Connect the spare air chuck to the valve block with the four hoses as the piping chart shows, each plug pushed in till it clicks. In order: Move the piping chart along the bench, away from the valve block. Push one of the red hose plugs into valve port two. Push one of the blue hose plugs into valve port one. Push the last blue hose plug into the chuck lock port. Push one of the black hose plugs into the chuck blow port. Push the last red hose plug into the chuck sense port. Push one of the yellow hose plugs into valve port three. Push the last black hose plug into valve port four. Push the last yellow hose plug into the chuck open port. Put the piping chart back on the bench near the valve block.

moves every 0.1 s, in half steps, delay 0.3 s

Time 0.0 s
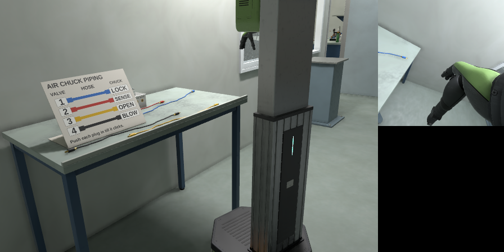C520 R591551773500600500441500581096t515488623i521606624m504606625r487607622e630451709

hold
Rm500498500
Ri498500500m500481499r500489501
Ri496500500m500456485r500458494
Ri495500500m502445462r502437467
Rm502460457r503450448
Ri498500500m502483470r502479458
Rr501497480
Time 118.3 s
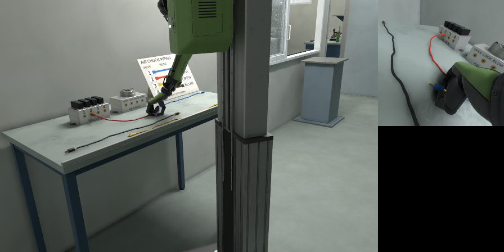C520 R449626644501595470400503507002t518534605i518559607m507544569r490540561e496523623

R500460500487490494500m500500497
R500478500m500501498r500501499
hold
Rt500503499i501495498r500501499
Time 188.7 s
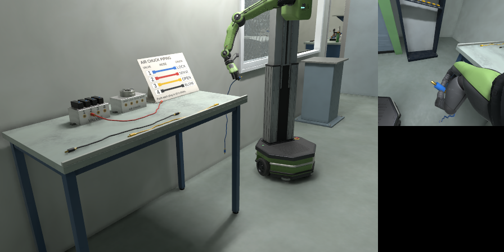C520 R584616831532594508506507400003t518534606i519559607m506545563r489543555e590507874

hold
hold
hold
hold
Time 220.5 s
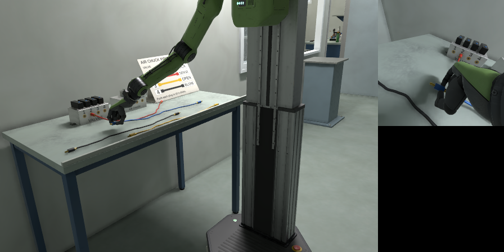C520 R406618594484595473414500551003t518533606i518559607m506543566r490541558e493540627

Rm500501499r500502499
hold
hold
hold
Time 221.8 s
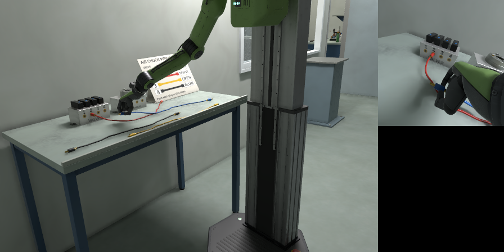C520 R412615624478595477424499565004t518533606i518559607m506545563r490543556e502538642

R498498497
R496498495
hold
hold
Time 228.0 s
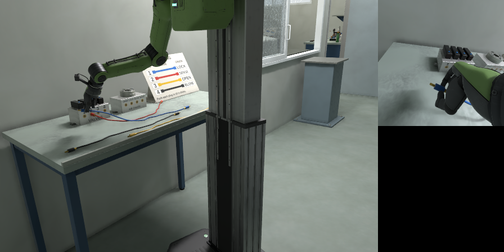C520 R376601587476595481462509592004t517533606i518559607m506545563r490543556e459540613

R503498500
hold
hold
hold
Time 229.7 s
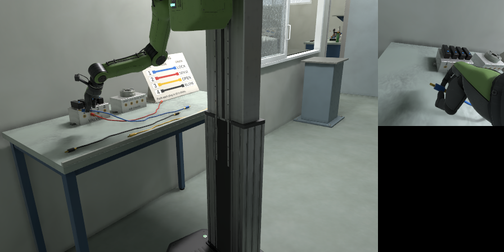C520 R377601589476595483465508593004t517533606i518559607m506545563r490543556e459540614

R542502543509534496500
R542502543510536497500
R542502543510536497500
R542502543513534498500
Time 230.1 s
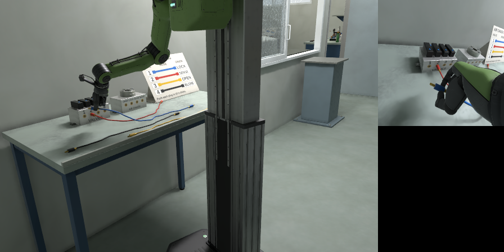C520 R386601598475597493486504599004t517533606i518559607m506545563r490543556e461538616

R544504545513534498500
R544504545514534499500
R544504542516532501500
R542502543516532501500t501501498
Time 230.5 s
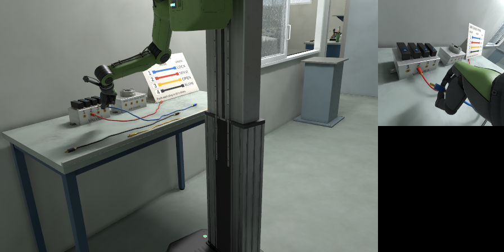C520 R394602607477597507511496599004t517533606i518559607m506545563r490543556e463538617

R541502542516532501500
R535502536514528502500
R529502528511520502500
R518500517507512500500
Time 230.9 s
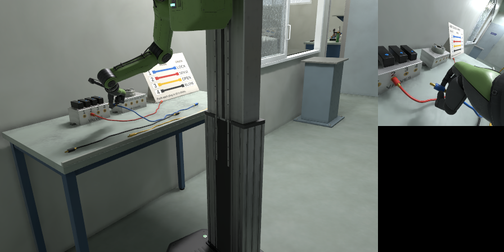C520 R403602617479595522534486593004t518533606i518559607m506545563r490543556e464538618

hold
hold
hold
hold
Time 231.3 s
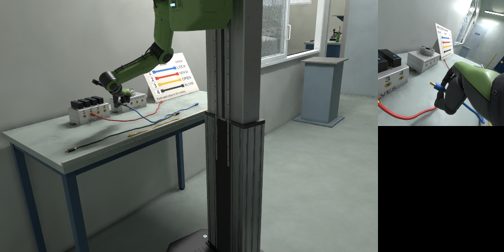C520 R409603622482593531546480587004t518533606i518559607m506545563r490543556e465538618

hold
R498498501
hold
hold
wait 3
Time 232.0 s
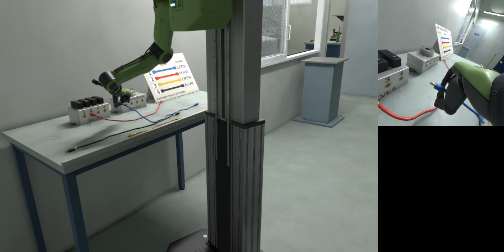C520 R408603622482593531546480587004t518533605i518559607m506545563r490543556e465538618

hold
B502500500
B511500500
B525500499
R496500498500500500500 B540500498
B552500497
Rt499501500i501496498 B560500497
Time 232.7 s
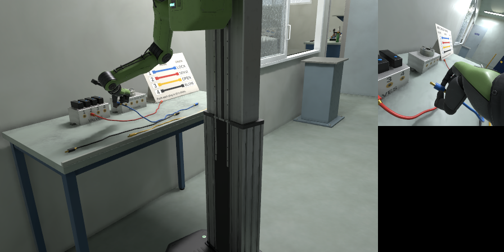C520 R407602621482593531546480587004t518533605i518559607m506545563r490543556e464538617

B564500497
B562500497
R503500500 B556500497
B547500498
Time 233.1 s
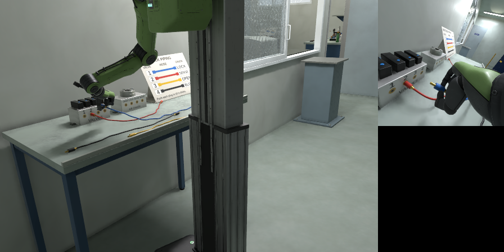C520 R388603610482593532546480586004t518533606i518558607m506545563r490543556e448538607

B535500498
B520500499
hold
hold
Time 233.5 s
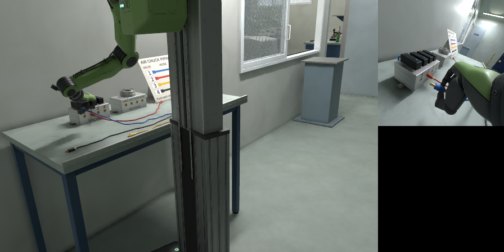C520 R370603598483593532547479586004t517533606i519558607m506545563r490543556e429538595

hold
hold
hold
hold
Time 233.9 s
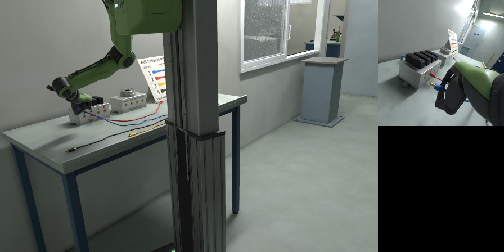C520 R368603597483593532547480586004t517533606i519558607m506545563r490543556e425538592

hold
hold
hold
hold
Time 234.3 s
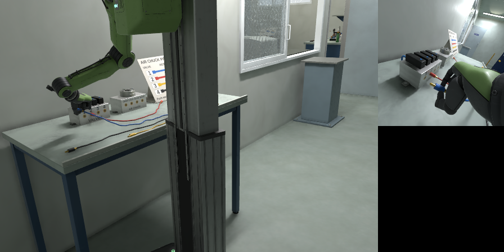C520 R368603597483593532547480586004t517533606i519558607m506545563r490543556e425538592

hold
hold
hold
hold
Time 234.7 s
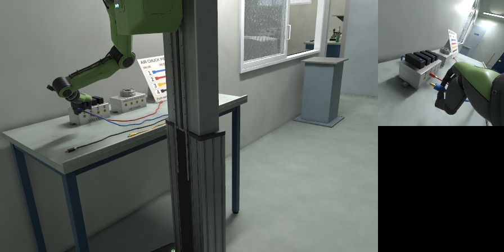C520 R368603597482593532547480586004t517533606i519558607m506545563r490543556e425538592

hold
hold
hold
hold
hold
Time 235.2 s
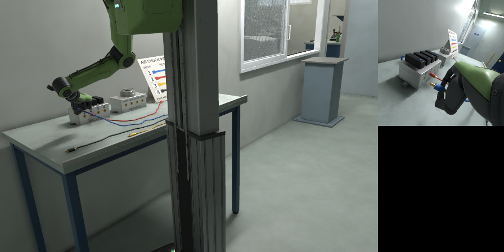C520 R368603597482593532547480586004t517533606i519558607m506545563r490543556e425538592

R517512512504508495500
R531526524509514488500
R543538533511522481500
R543544535511526479500
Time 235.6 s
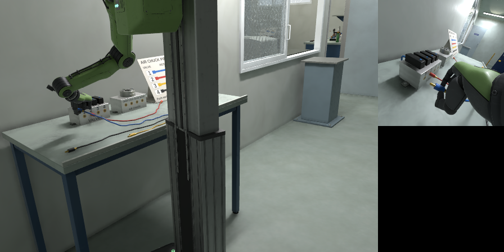C520 R368603597483593532547480586004t517533606i519558607m506545563r490543556e425538592

R525546536510528477500
R503542533507528479500t500503498
R492530522503522485500i501495497
R491518512501516489500t501505497i501494497
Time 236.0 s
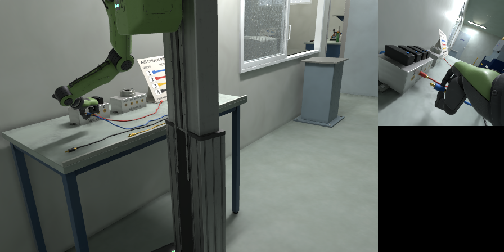C520 R377611605501592540557467575004t517533606i519558607m506545563r490543556e424541588

R495508504499508493500t501506497i501493496
R498502501t500502498i500496498
Rt500501499i500497499
hold
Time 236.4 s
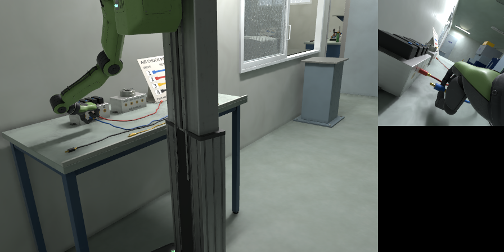C520 R376617609517590541563458566003t517533606i519558607m506545563r490543556e414543579

hold
hold
R505492496501494504500
R510486490499488508500
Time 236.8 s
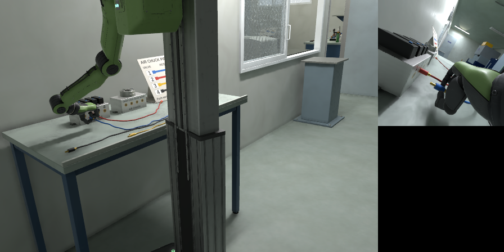C520 R377617609517590541563458566004t517533606i518559607m506545563r490543556e412543578

R514486476496484511500
R514490466492484509500
R502506460488488501500
R487522464486496495500
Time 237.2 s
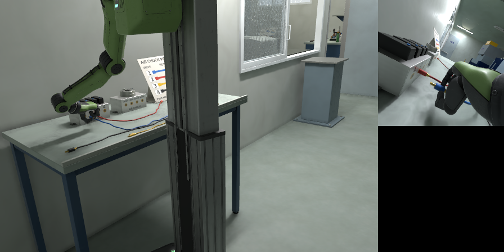C520 R377615608512590541561461569004t517533606i518559607m506545563r490543556e416543581

R484522477
hold
hold
hold
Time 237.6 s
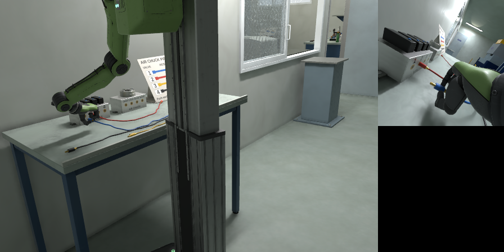C520 R377617600508594534556467576004t518533606i518559607m506545563r490543556e420544581

hold
hold
hold
hold
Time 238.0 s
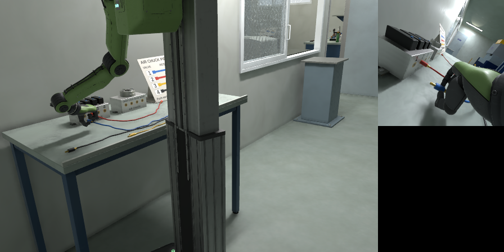C520 R377618600509594534557467576004t518533606i518559607m506545563r490543556e419545580

hold
B502500497
B510500486
B521499471
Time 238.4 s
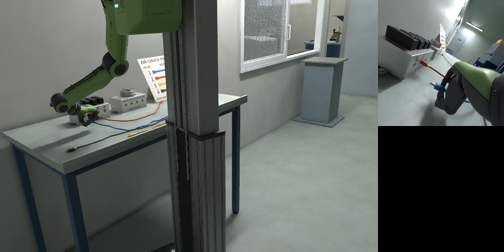C520 R377618600509594534556467576004t518533606i518559607m506545563r490543556e419545580

B527499462
B523499468
B512500484
hold
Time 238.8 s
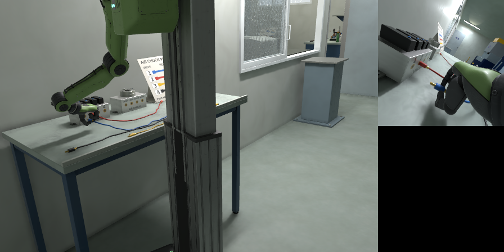C520 R377617603510594533561468573004t518533606i518559607m506545563r490543556e419545580

hold
B500500500
hold
hold
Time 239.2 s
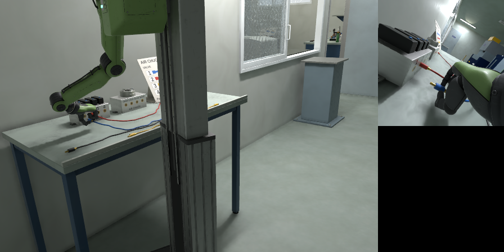C520 R376618604512594533564467570004t518533606i518559607m506545563r490543556e417545580

hold
hold
hold
hold
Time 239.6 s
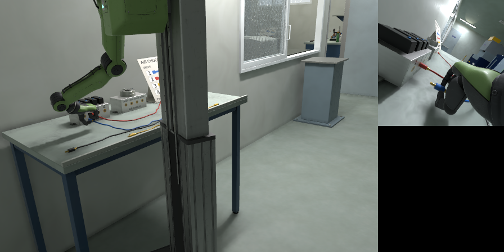C520 R376618604512594533564467570004t518533606i518559607m506545563r490543556e417545580

hold
hold
hold
hold
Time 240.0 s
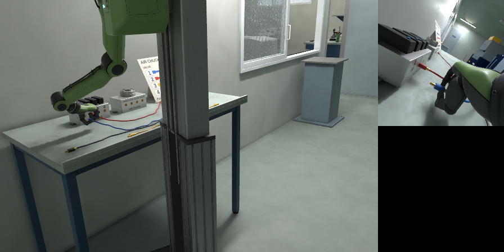C520 R377617604512594533564467570004t518533606i518559607m506545563r490543556e417545580

hold
hold
hold
hold
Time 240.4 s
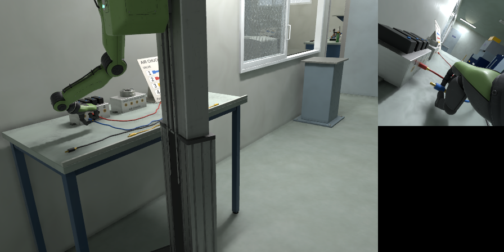C520 R377618604512594533564467570004t518533606i518559607m506545563r490543556e417545580

hold
hold
R511486500501494501500
R521474505504490502500
R512486516506500495500
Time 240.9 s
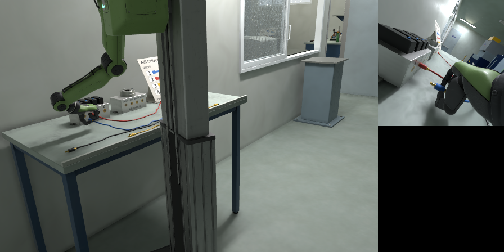C520 R377618604512594533564467570004t518533606i518559607m506545563r490543556e417545580

R496506525505512487500
R485516519502516484500
R487512510500512489500i501496498
R494504503500506494500t500502499i501495498
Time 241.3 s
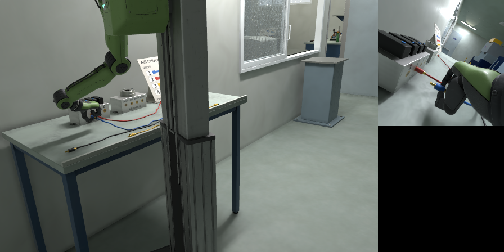C520 R379615607513593535562465570004t518533606i518559607m506545563r490543556e421544583

R501500501t500501499i501496498
Rt499501499
hold
hold
